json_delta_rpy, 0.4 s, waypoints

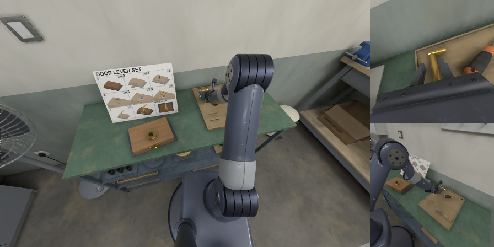R 692 63 851, 81 20 -56, 24 -97 0, 38. Camera 13 158 1442, 57 3 -82, 6 -100 0

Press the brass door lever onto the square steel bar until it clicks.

{"arm": {"position": {"x": -1.2, "y": 1.3, "z": -1.0}}}
